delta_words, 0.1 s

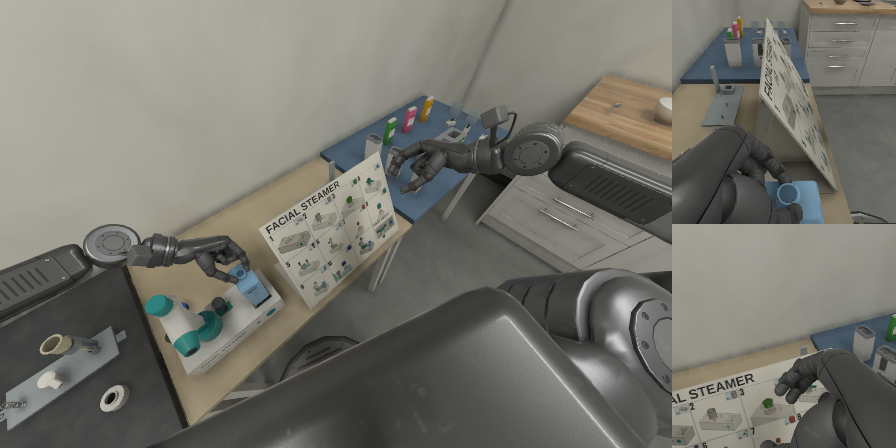R 142 345 370, -69 71 -16, -22 0 97, 44, tips 15 17 125, 24 76 126, 7 76 125, -10 40 66, -21 39 59. L -223 489 210, 50 80 -33, -54 -1 -84, 10, tips 14 -29 124, 16 -62 125, 7 -45 62, -10 -43 56, -22 -42 51. Base. Head -23 54. Camera 690, 0 81 58, 100 0 0

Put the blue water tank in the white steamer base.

R right 0 open 1t501500500i501500500m499501500r500500500l500500500 L right 1 down 3 tipnear 1 ccw 1 close 10t502476491i504523491m500500500r500500500l501501501 B500500500 E500500
